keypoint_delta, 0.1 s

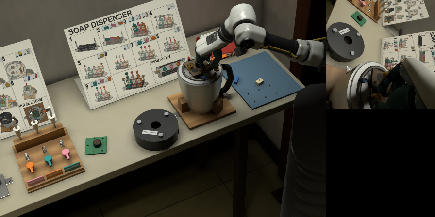R 60 1147 1360, -1 98 21, -100 0 -2, 3, tips 16 33 124, 16 60 124, 7 43 71, -10 40 63, -21 40 57. Base. Camera 2150, -5 70 71, 100 7 0

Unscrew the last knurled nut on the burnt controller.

R511500503477501503489501490t500513496i502489497m500500497r500500498l501500498 B500500500
